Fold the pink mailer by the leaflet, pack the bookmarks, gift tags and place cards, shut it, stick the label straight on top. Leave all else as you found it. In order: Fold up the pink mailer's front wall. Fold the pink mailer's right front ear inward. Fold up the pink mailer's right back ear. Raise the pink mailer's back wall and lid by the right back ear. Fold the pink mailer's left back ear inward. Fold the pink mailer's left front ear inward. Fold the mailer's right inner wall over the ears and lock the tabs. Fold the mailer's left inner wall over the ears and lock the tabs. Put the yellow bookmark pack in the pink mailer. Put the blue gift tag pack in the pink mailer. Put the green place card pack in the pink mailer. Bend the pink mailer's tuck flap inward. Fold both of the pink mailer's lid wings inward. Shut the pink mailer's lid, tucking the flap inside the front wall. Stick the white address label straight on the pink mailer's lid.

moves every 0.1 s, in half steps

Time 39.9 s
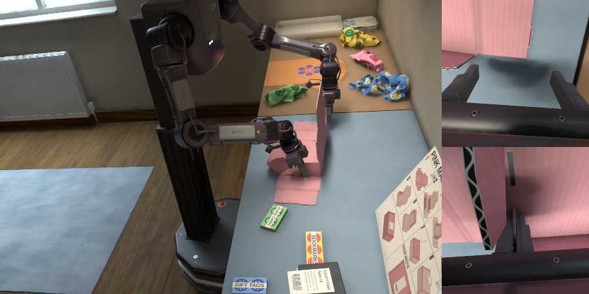C534 R543755559535593490528500596003e450671526 L585748646497599486527515595096e521662690

L493500450501500494500
L455502468498500484500
L436500493496500474500
L433498497498498468500
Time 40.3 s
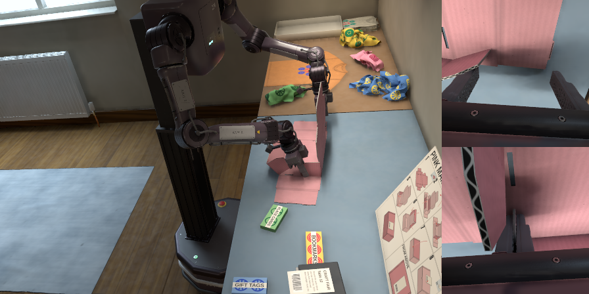C534 R543755559535593490527500596002e450671526 L575748640511598485529512595096e511666696

L433496485499498466500
L439496466501498466500
L445496449501498466500
L459496433500498470500e492492515
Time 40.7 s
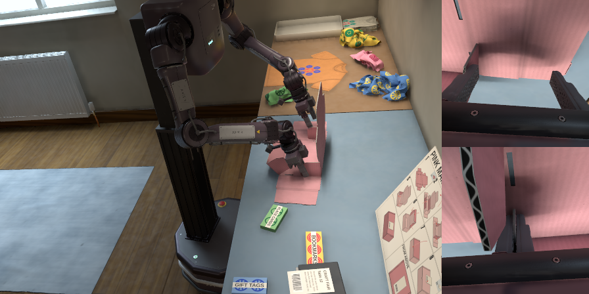C534 R543755559535593490527500596002e450671526 L562746632536592486529504596095e497664708

L478496424501496476500e516504488
L503498421499498480500
L524498426498500484500
L533498445
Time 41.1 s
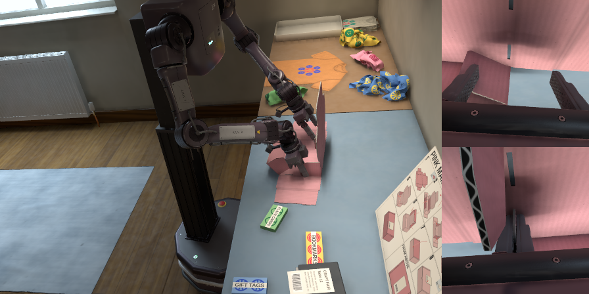C534 R543755559535593490527500596002e450671526 L564746616548587486527500596096e502667702

L530500466
L520500483
L510500497500500500500
L487500524503500504500
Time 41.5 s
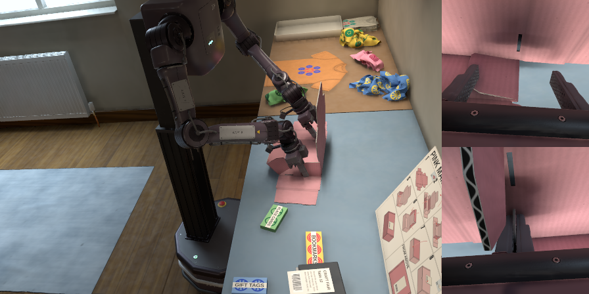C534 R543755559535593490528500596002e450671526 L567745614548587486528500596096e504669697

L465500551504500512500
L460504578505500520500
L471504599507500525500
L470506607507500523500e458482544
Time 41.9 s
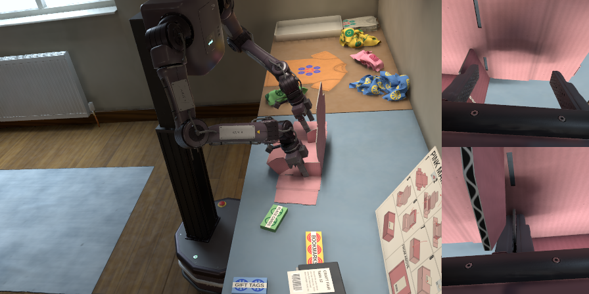C534 R543755559535593490528500596002e450671526 L559746632534593490528500596096e495666706

L462508606507498521500e464474549
L458508605507500519500
L453510601507500519500
L437510583504500518500
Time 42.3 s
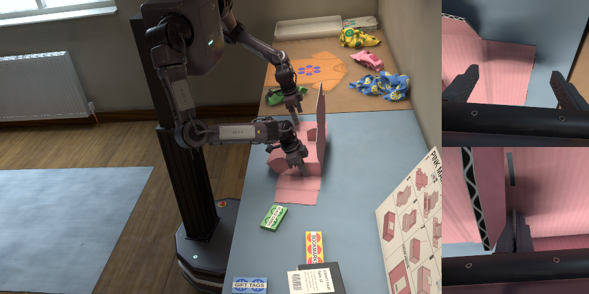C534 R543755559535593490528500596002e450671526 L548748654521598494528500596096e488660717

L418510564504500516500
L406510537504500514500
L409510511504500512500
L452504476504500512500
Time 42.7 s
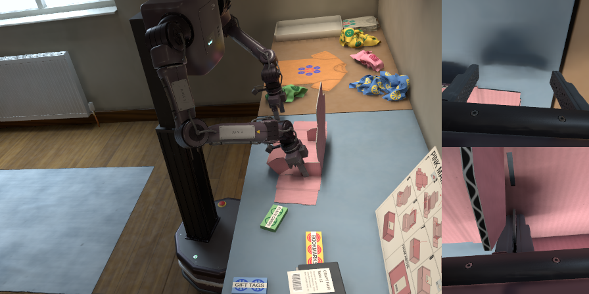C534 R543755559535593490528500596002e450671526 L529750661511599496528501596096e480652724

L509496448503500510500
L554484440503500508500
L573476446503500510500
L568472438503498510500
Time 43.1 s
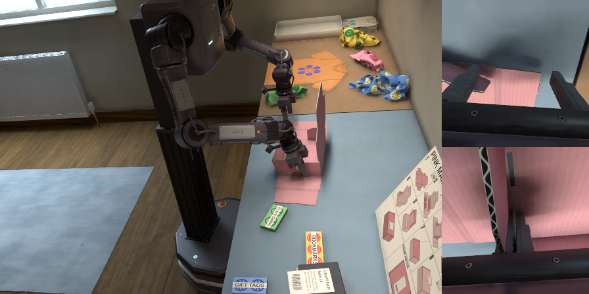C534 R543755559535593490528500596002e450671526 L540745649505600498528501596096e486665711

L545476419503500508500e574544405
L516484409503500506500e575522427
L488496409503500506500e563508443
L461514423e529508462
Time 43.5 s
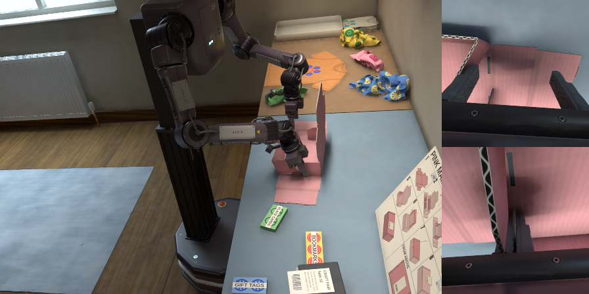C534 R543755559535593490528500596002e450671526 L541743630501600500528500596096e500671694

L445528439e495510478
L448530463
L462524485
L475518497
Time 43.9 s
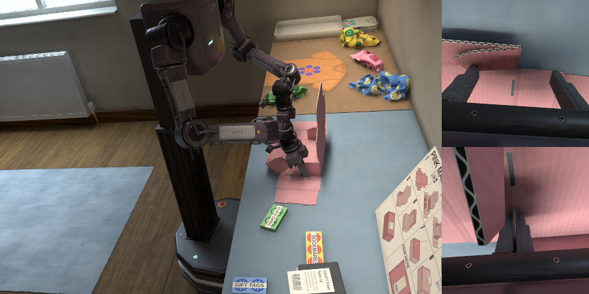C534 R543755559535593490528500596002e450671526 L531749624500600500528500596096e498673692

L486514498500500498504
L502508473497500490500
L521502445493500481500
L532500453492500471500
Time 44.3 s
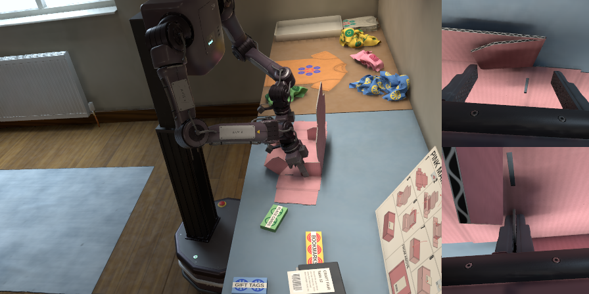C534 R543755559535593490528500596002e450671526 L533750616511599496528501596100e499672693

L532498482491500465492
L527500506489500465500
L526502517490500469480
L529504518490500471500
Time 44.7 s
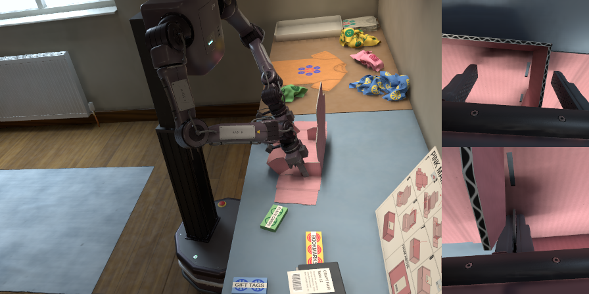C534 R543755559535593490528500596002e450671526 L539750617534593490528500596093e510663703

L530504516492500473466
L530508514493500477500
L532512510493500481488
L539514503e517496490
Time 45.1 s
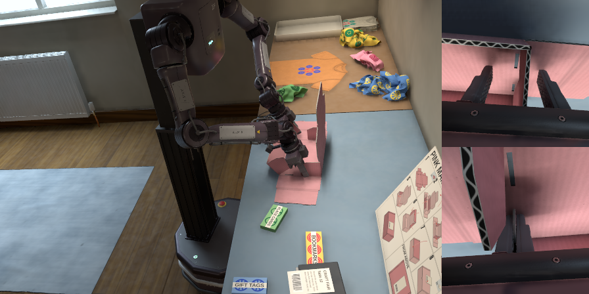C534 R543755559535593490528500596002e450671526 L545752620549586486528500596060e517657704

L544514494500500500494e508504487
L549518491503500506500e502510484
R496524501 L549520489503500506496e502512482
R494510501503500510500 L539516493e504510483
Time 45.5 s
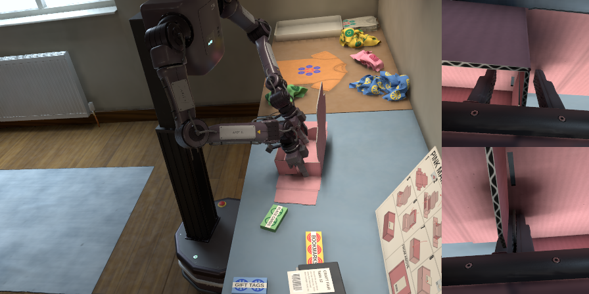C534 R543755559534594490528500596003e450671527 L556754618546588487528500596050e518659701

R494494499504500514500 L524512495500500500460
R494490499504500514500 L508504499500500500460
L502504500500498498463
hold
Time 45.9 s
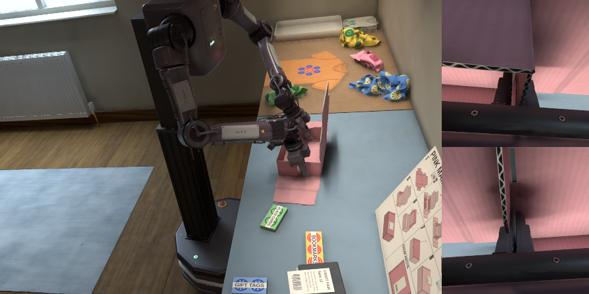C534 R542754558527596492528500596002e450673529 L558754617546588487527500596003e518659700

hold
hold
L496506503500500500500
hold
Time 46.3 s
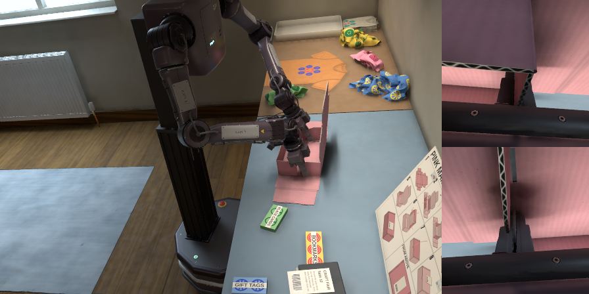C534 R542754558526596492528500596002e450673529 L558754617545588487528500596003e518659700

R498496500
hold
R498496500
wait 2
R498496500502500498540 L497510505
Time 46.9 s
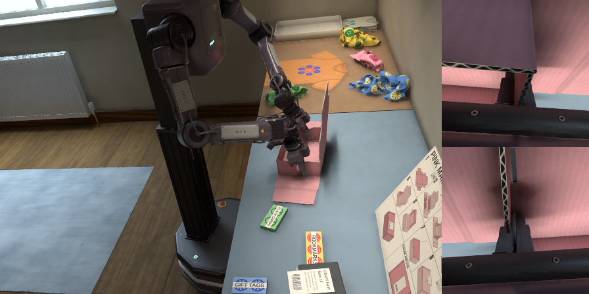C534 R542753558526596492528501596002e450673529 L558754617545588486528501596003e518659700

R498496500502500498540 L495516505
R500496502500500498540 L495522505
R500494502502502498540 L495526505
L495528505
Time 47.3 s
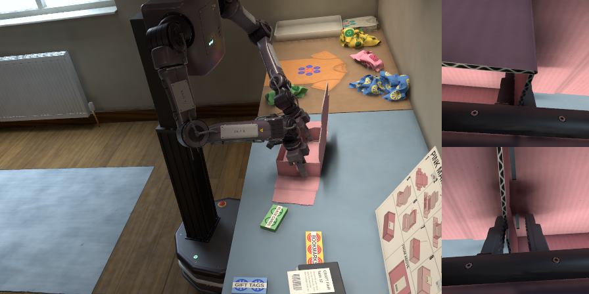C534 R542752559527596492528500596033e450673529 L558754617546588487528500596003e518659700

R500500498500500500500
R502500498
hold
hold
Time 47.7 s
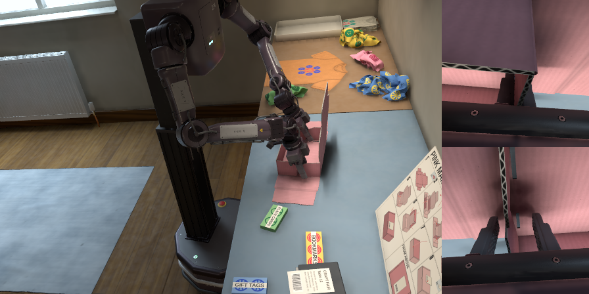C534 R542752558527596492528500596044e450673529 L558754617546588487528500596003e518660700

hold
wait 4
R503488522499500494500
R506474546496500486500
R519470562493500479500
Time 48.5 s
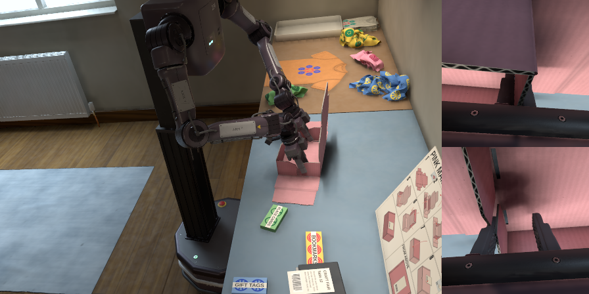C534 R543749565534594490528500596044e450672528 L558754617546588486528500596003e518660700

R533472566493500475500
R550480556493500477500e556486498
R560488542496500482500e560490512
R552494523499500490500
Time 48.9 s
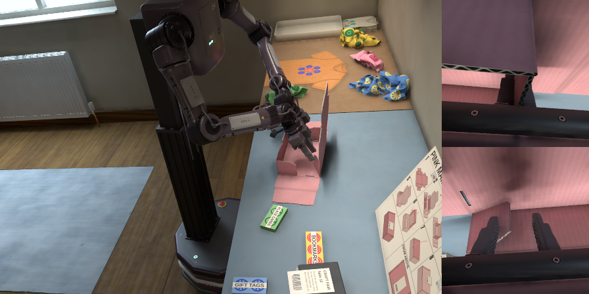C534 R554745576548587486529500596044e460670528 L558754616546588486528500596003e518659700

R536500509
R520500501
R506498497
R476494487501500504500
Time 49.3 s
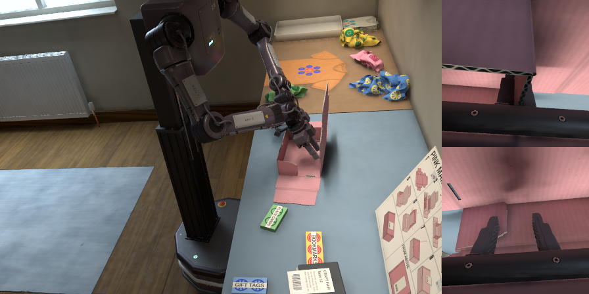C534 R557745576548587486529500596044e463670531 L558754616546588487527500596003e518660699

R445488479503500510500
R432476461506500517500
R439464440507500525500 L495528505500500500500
R462456430508500527500e446524536
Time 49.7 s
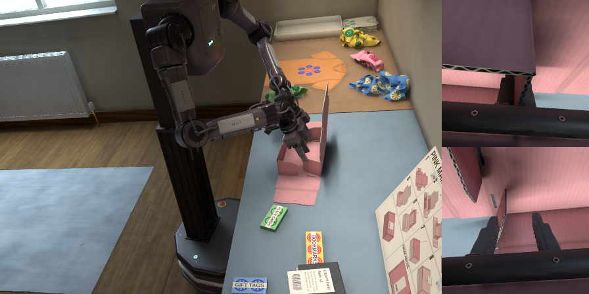C534 R543738566535593490529499596044e450672529 L558754616546588487527500596003e518660700

R481454432508500527500
R480466426510500527500
R462492414514498526500
R451508408516498526500
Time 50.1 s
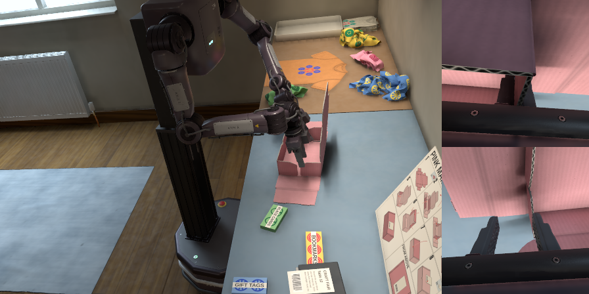C534 R538733549517599499528496596044e446679547 L558754616546588487527500596003e518660700

R447516408515500524500e538506600
R451534420513500520500e528500557
R459560433510498515500e504498487
R474570445505498509500
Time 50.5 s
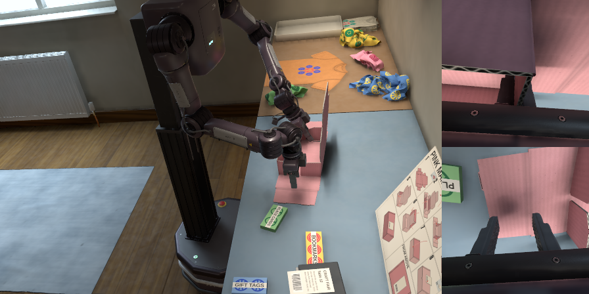C534 R528742532504600509528491595044e451679558 L558754616546588486527500596003e518660699

R484568458
R491556475
R495542491
R500530502
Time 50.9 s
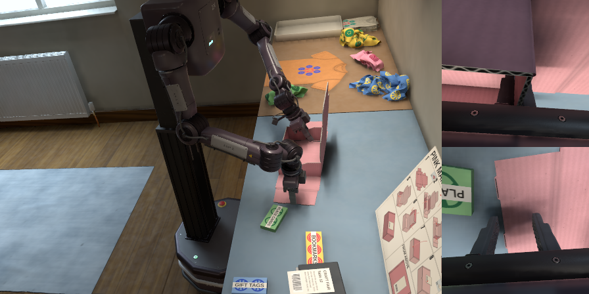C534 R526754527503600509528491596044e448678546 L558754616546588487527500596003e518659700

R503524506
R506514511
R507504521
R508498527
